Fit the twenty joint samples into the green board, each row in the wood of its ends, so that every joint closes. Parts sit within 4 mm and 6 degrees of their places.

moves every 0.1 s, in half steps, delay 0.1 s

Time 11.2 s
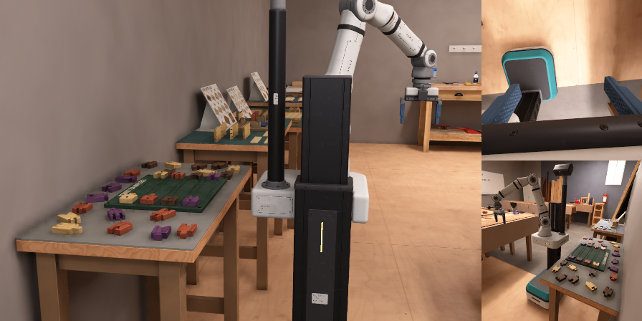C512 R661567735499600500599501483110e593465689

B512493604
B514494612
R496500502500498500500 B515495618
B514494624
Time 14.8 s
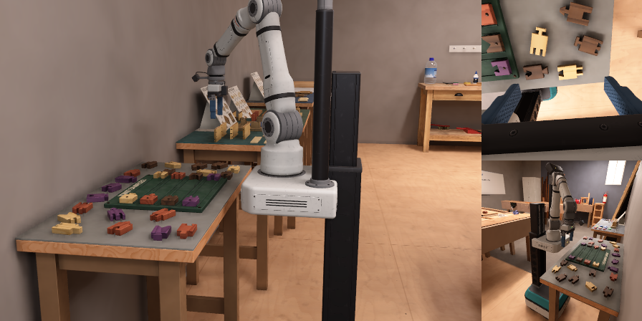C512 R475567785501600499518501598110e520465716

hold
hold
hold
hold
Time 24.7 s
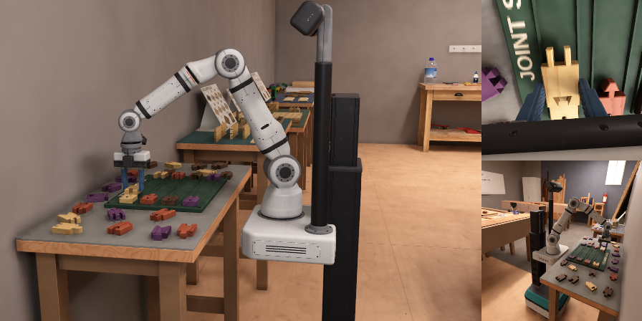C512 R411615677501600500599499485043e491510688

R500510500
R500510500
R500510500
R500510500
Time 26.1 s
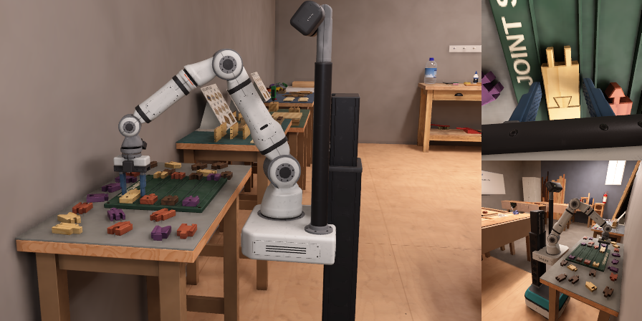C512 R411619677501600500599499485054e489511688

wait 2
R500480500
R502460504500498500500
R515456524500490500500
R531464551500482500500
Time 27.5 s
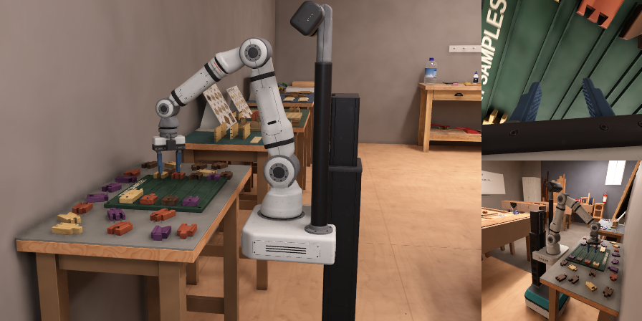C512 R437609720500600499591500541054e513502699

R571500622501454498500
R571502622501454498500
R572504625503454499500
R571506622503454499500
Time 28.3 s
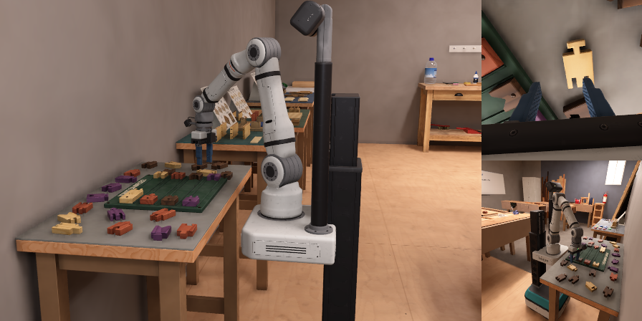C512 R464611766500600498551502586054e519502710

R513508525
hold
hold
hold
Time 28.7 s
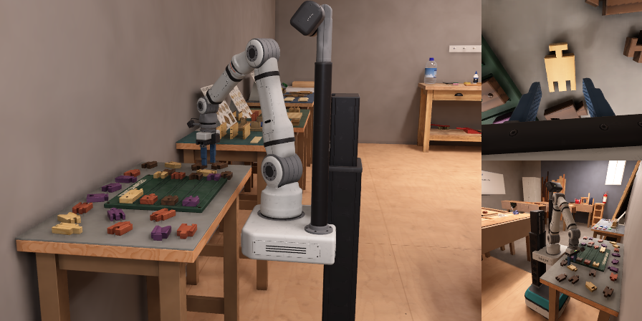C512 R467612770500600499546501589054e519502713

R500498500
hold
hold
R500498500
hold
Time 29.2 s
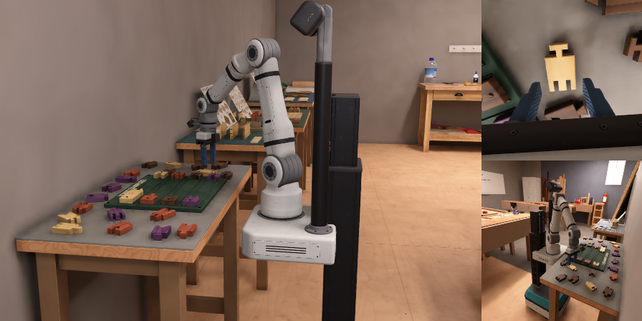C512 R467612770500600499546501589054e519502713

hold
hold
R500524500500498500500
R500546500
R498552499
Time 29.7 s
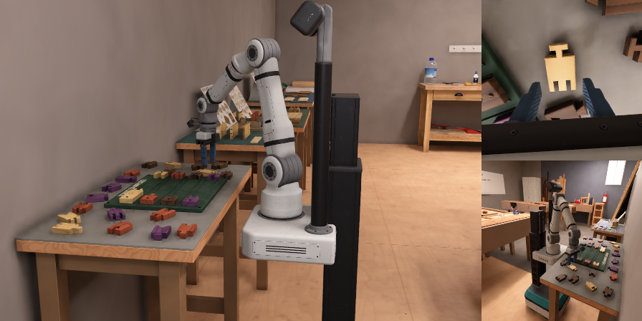C512 R467613770500600499546500589054e518502713

R498540499500500500480
R500522500
R502510501
hold
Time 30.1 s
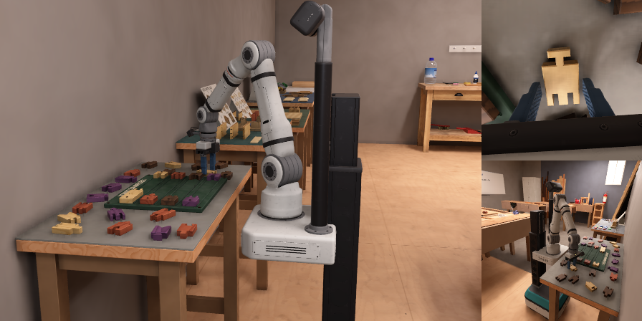C512 R467622770500600499546500589050e515504717

R501500498
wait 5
R500502500
hold
hold
R500472500
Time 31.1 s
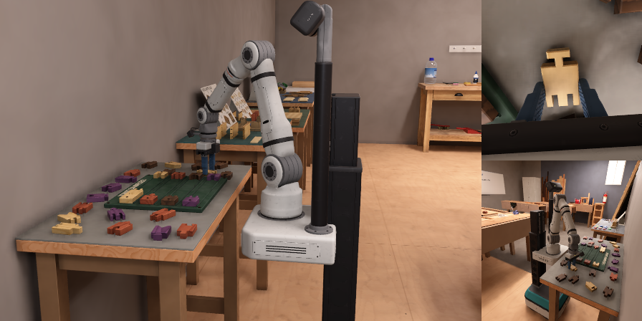C512 R467622770500600499546501589043e515504717

R498444496500502500500
R485436476500512500500
R468448451500522500500
R445466419500536500500
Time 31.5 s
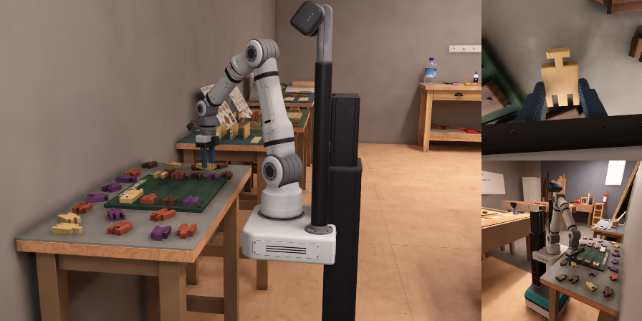C512 R466613768500600499549500587043e518502712

R429476395500548500500
R421486383498552499500
R419492382497554501500
R419498382499554502500
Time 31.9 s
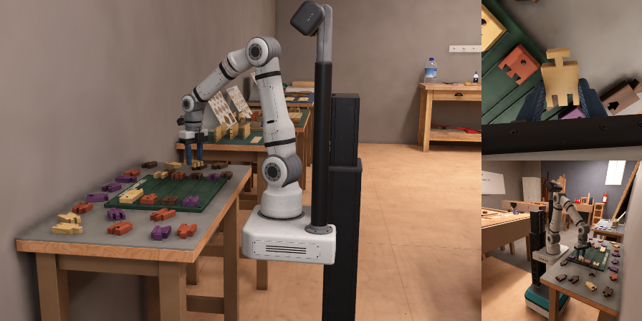C512 R453608749501600500573499569043e519501705

R420500380499554502500
R420502380499554502500
R419504382499554502500
R417506380499554502500
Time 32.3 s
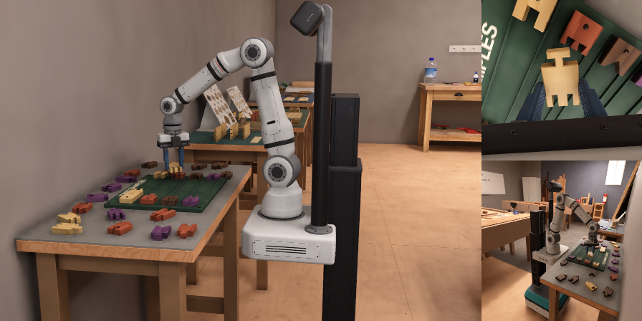C512 R436608725501600501593498536043e513502701

R418508383497552501500
R429514395497548501500
R440518412499540502500
R454518435499530502500
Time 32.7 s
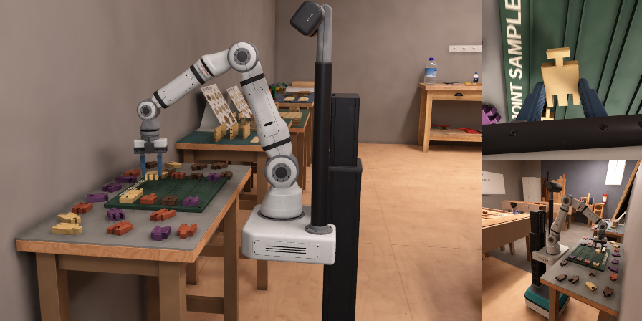C512 R421609701502600500600498501043e501505696

R469516456499520502500
R485510479499512502500
R495504492
hold
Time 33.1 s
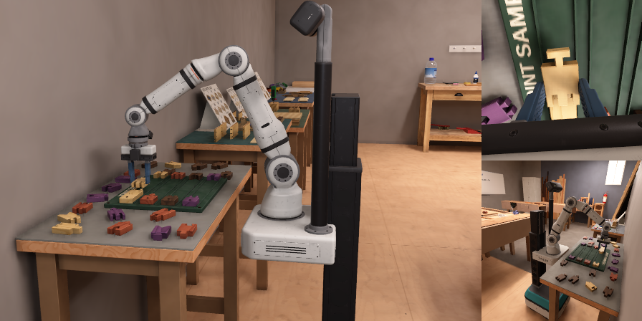C512 R414612691501600500599499484043e494508693

hold
hold
R500500500
R498502499
R498504499
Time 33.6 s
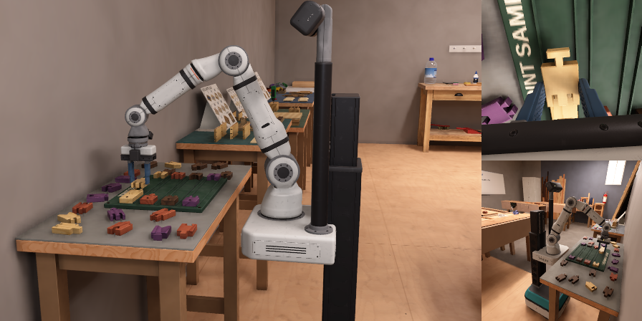C512 R414613691501600500599499484043e494508693

R500506500
R500508500
R500510500
R500512500
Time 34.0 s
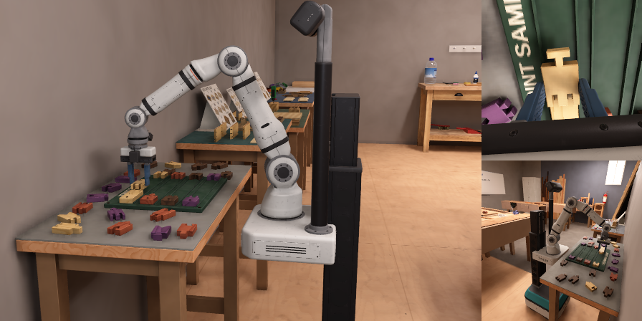C512 R413614691501600500599499484043e494508693

R500510500
R500510500
R500510500
R500510500
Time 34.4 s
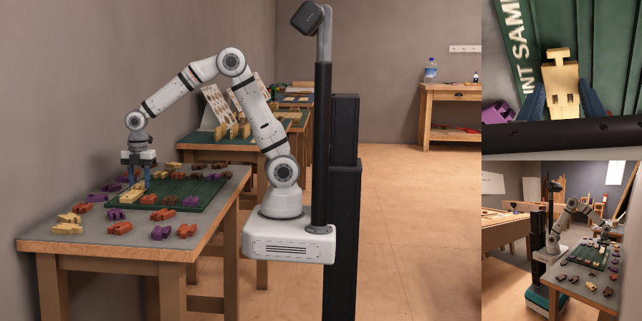C512 R413616691501600500599499484043e492509693

R500508500
R500508500
hold
hold
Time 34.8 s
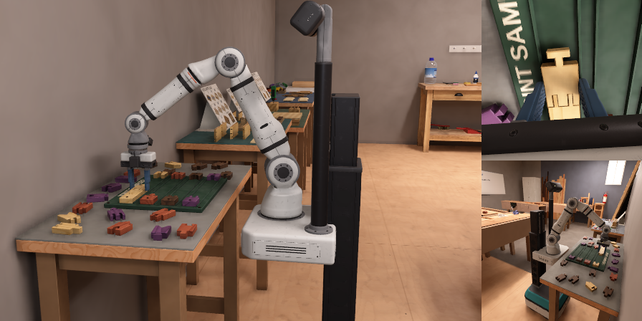C512 R413618691501600500599499484043e491509693

hold
R502500501500500500511
hold
hold
hold
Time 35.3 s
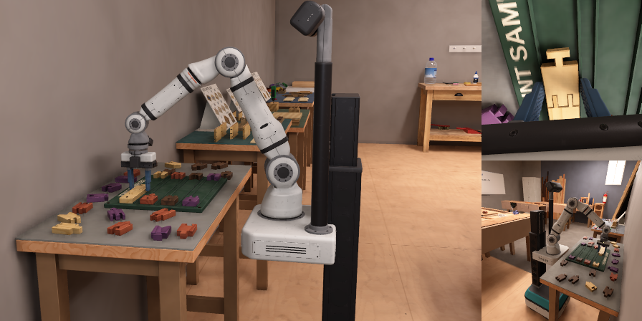C512 R414618691501600500599499484052e491509693

hold
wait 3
R501480498
R501462503500498500500
R503456525500492500500
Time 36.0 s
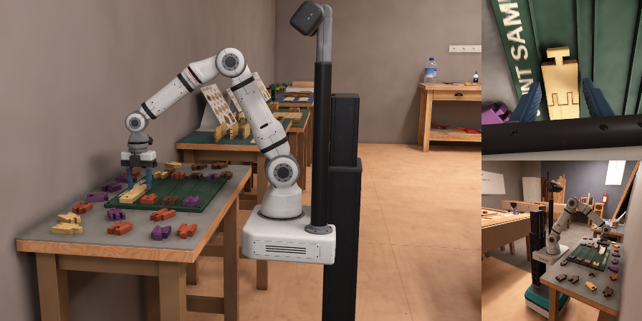C512 R414616691501600500599499484054e492509693

R505466558500486500500
R509476594500478500500
R511484619500470500500
R512490633500466500500
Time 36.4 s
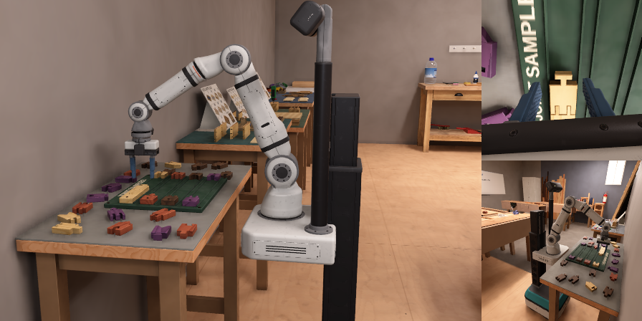C512 R415609705501600500600499496054e496507697

R512496636500466500500
R512498636502466501500
R515500636503466499500
R515502636501464498500
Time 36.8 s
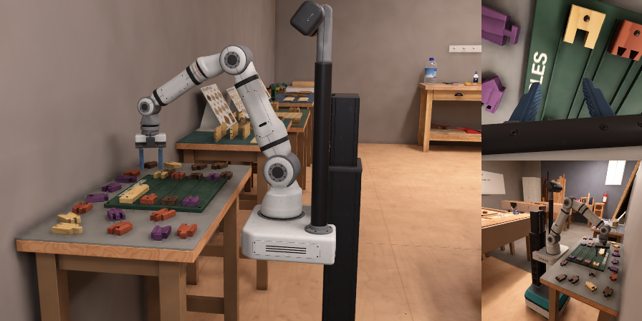C512 R417609733500600499598500521054e496507706

R512502636501464498500
R511500638502466501500
R512500636502466501500
R513502635502466501500
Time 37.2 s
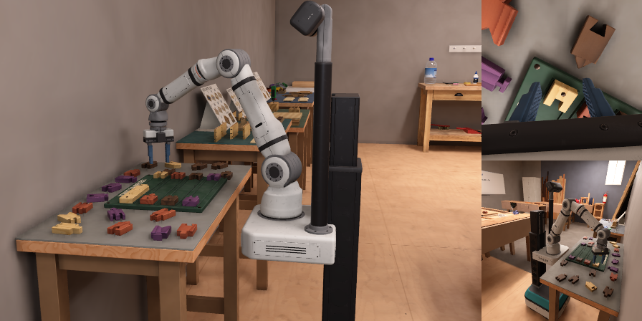C512 R420609761500600499590500544054e494511717

R512504636501466498500
R512506636501466498500
R512508633503466499500
R511510619502470501500
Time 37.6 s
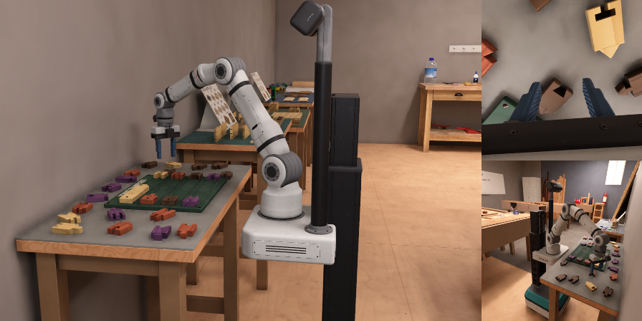C512 R423610789501600498576500565054e490518731

R510512599502474501500
R507514574500482500500
R504512550503488499500
R503506525503494499500
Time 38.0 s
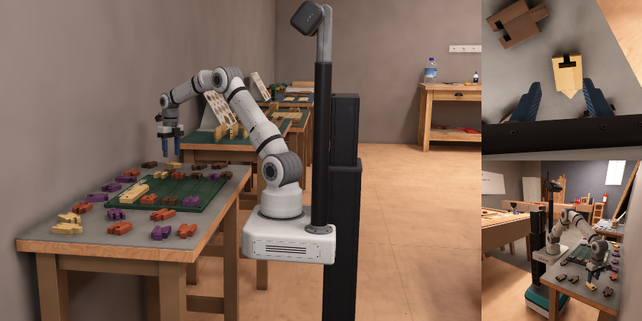C512 R424612807500600498564501576054e487526743

hold
hold
hold
R499522497
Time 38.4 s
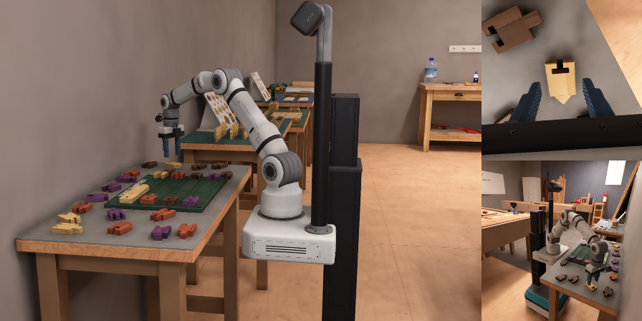C512 R425613809501600499563500578054e486528745

R499544497
R498550499
R500538500500500500480
R501524498
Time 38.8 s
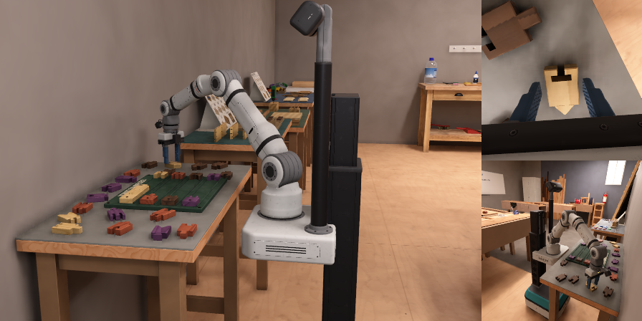C512 R424620809501600500563500578054e485529746

hold
R500502500
hold
hold
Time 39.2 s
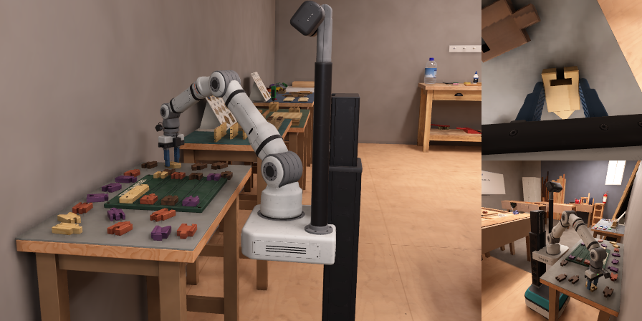C512 R425623809501600500563500578044e485530747

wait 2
R500470500
R499444497500498500500
R498434473500484500500
R496450443500468500500
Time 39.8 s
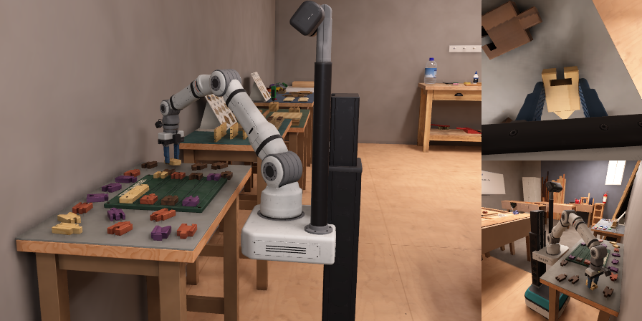C512 R425617809501600500563500578043e486529745

R491464406500448500500
R490476382500432500500
R490486368498424499500
R489492365498422499500
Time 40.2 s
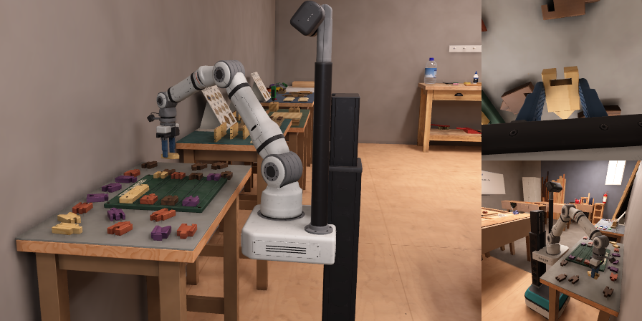C512 R423609792500600500533500594043e489519734

R489496365498422499500
R488498364498422499500
R488500367499422502500
R488500367499422502500
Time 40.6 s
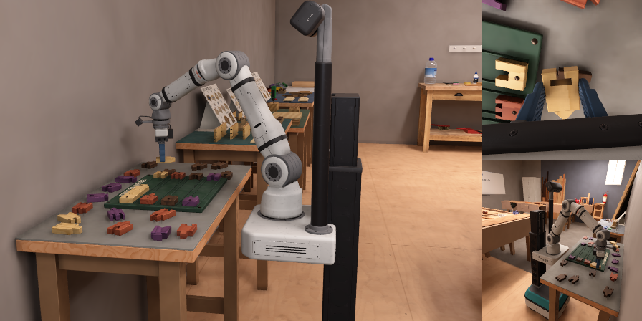C512 R421608764501600500478500597043e493512720

R488500367498424499500
R487500365498424499500
R487504365498424499500
R490508368499424502500
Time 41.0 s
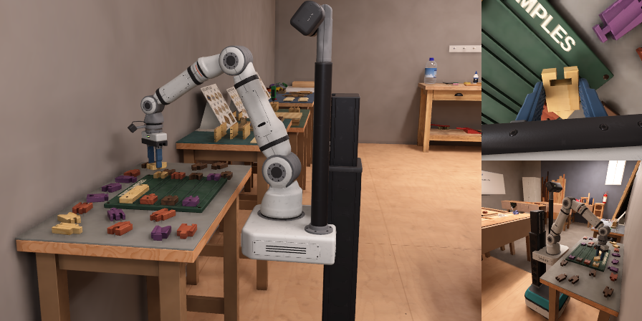C512 R418608736501600500430501571043e496508708

R490512382499432502500
R490514401497442501500
R493516426498458499500
R494516451500472500500
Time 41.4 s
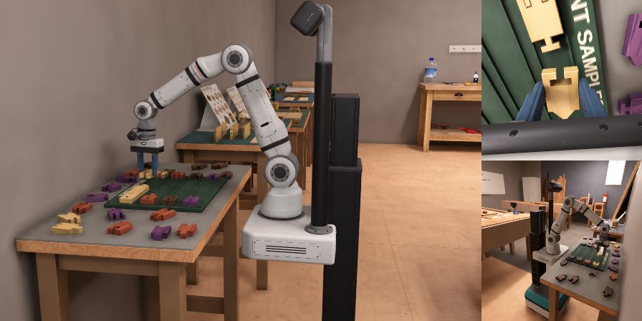C512 R416611712500600500404500529043e497507700

R497510475500486500500
hold
hold
hold
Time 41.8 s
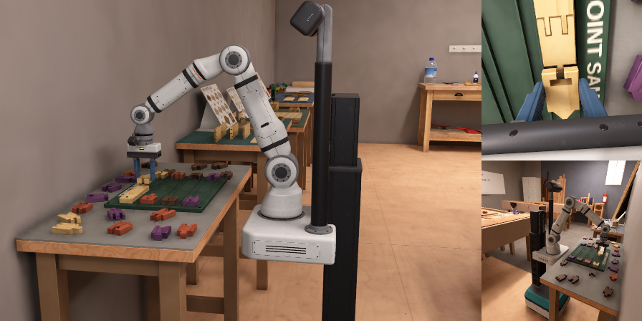C512 R416613705501600500401501516043e496507698

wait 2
R500502500
R500504500
R500508500
R500508500
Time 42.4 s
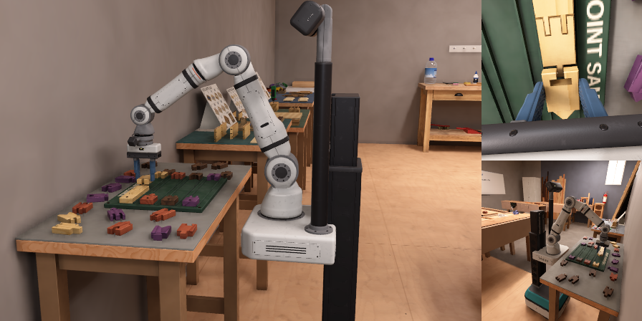C512 R416613705501600500401501516043e495507698

R500510500
R500510500
R501510498
R501510498
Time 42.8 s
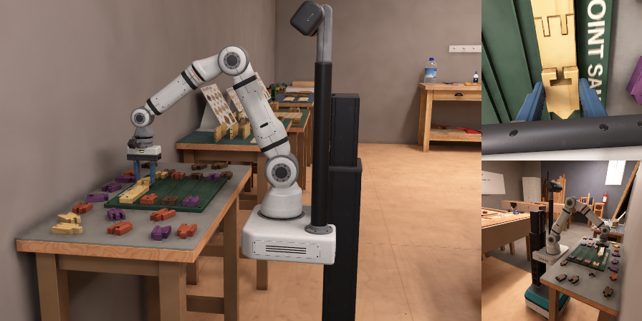C512 R416616705501600500401501517043e494508698

R501510498
R500510500
R500510500
R500510500
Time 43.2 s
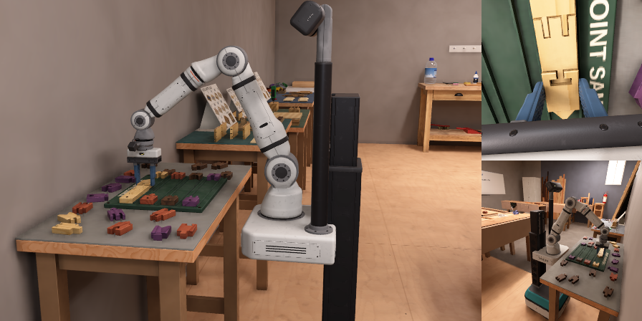C512 R416618705501600500401501516043e493508698

hold
hold
hold
R500500500500500500511
hold
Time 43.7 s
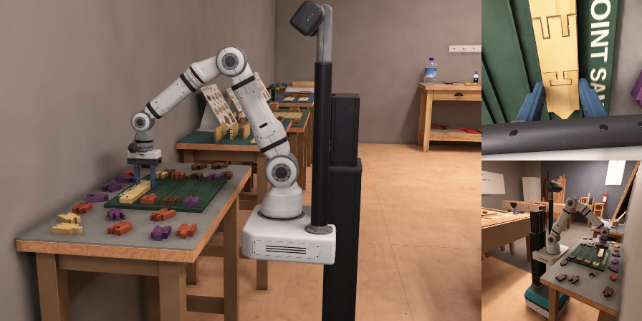C512 R416619705501600500401501517043e493508698

hold
hold
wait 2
R500478500
R498460496499502502500
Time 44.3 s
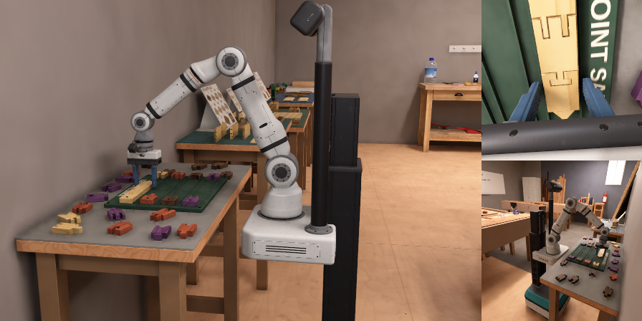C512 R416619705501600500401501517054e493508698

R488454478499518502500
R475466451500538500500
R455476419499564497500
R444484395498582499500
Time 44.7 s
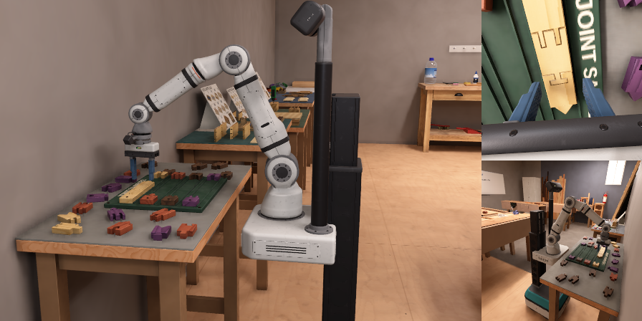C512 R413611700500600500404500529054e495507696

R436492385500592500500
R435496382500594500500
R435498382500594500500
R435500382497594501500
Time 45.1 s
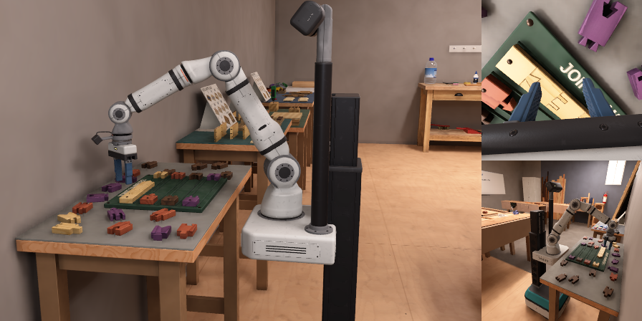C512 R401609678501600500439500579054e485513688

R435500382499594502500
R435502382499594502500
R436504381500594500500
R439506385497592501500
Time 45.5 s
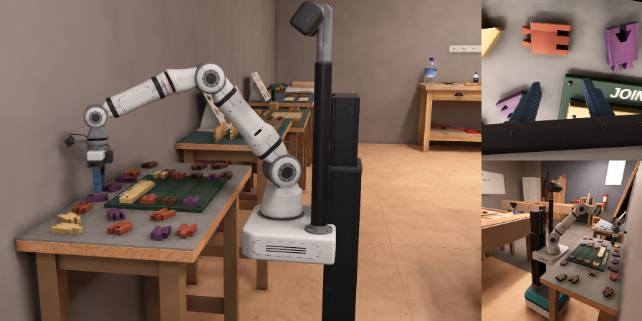C512 R387609654501600501501499600054e473523677

R444510398497584501500
R452512415499572502500
R465512437499552502500
R476512456499534502500
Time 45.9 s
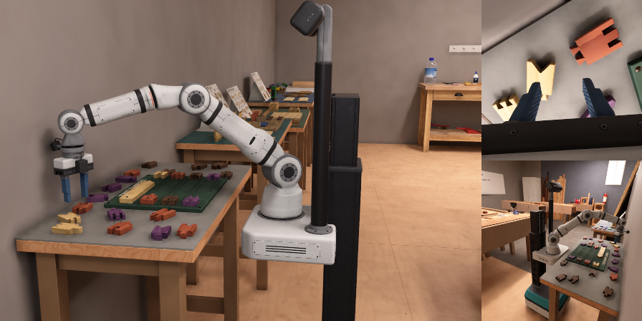C512 R376610632501600501557499582054e461538665

R488506478499518502500
hold
hold
hold
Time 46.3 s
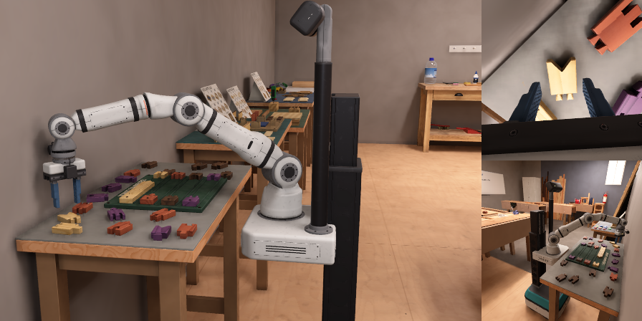C512 R373612626501600500570499572054e458544662

hold
R499524502
R499546502
R499552502
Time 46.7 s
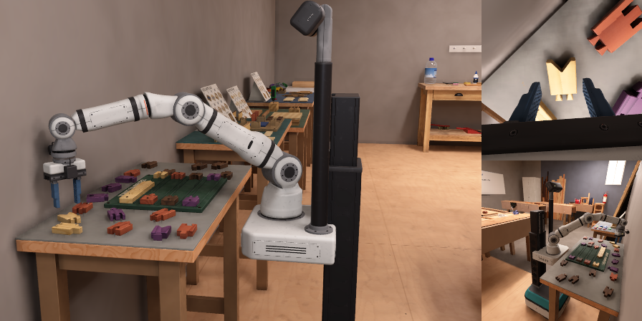C512 R373613626500600500570500572054e458544662

R500540500500500500480
R502522501
R501510498
hold
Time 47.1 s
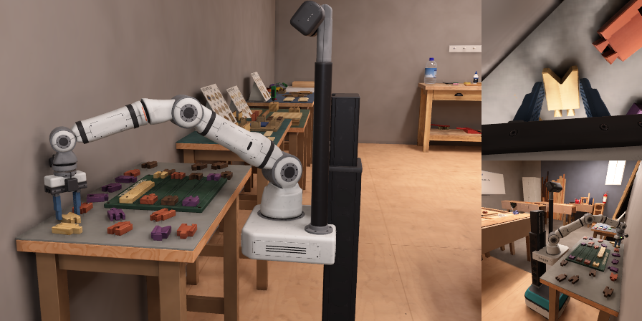C512 R372622627501600500570499572044e457546661

hold
hold
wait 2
R500472500
R502444504500498500500
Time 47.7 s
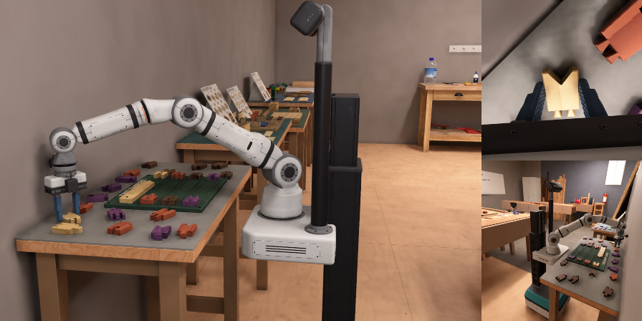C512 R373622626501600500570499572043e457546661

R513432525500484500500
R526446552500466500500
R540464585498446499500
R552474607500430500500
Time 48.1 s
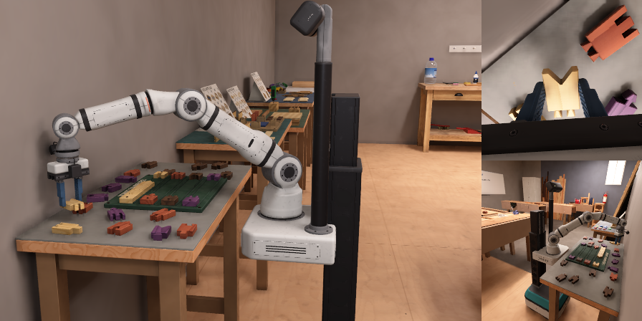C512 R375611631501600500561499579043e461539665

R559484619500420500500
R558492620501418498500
R558498620501418498500
R558498620503418499500
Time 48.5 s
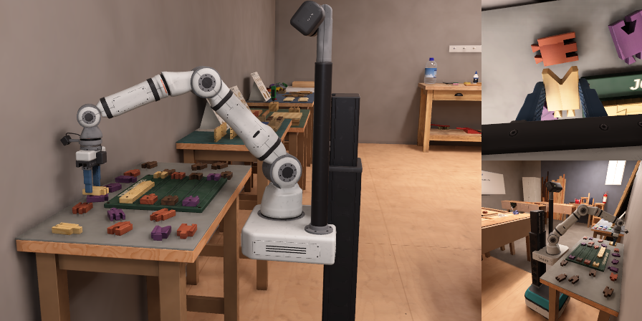C512 R386608654500600499512501599043e472523678

R560498622502418501500
R560498622502420501500
R558500620501420498500
R559502619501418498500
